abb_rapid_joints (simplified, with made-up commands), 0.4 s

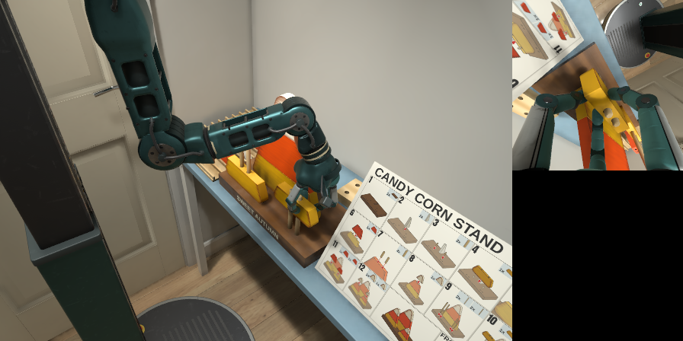R joints 24 -2 107 -13 -78 -147, 368 -130 153, -4 18 -98, -56 81 17, 30, tips 0 -22 150, 23 13 153, -18 10 150. Torso joints 827. Base. Camera -55 -629 780, 39 67 -63, 86 -51 -2
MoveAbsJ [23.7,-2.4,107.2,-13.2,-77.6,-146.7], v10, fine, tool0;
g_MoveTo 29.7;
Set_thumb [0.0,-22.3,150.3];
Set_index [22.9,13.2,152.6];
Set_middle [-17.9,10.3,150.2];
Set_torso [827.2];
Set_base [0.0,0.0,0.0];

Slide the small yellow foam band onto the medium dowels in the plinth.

MoveAbsJ [24.1,-3.9,96.4,-13.4,-63.5,-143.7], v150, fine, tool0;
g_MoveTo 15.4;
Set_thumb [0.0,-22.3,150.1];
Set_index [16.0,9.3,150.5];
Set_middle [-19.0,10.4,150.3];
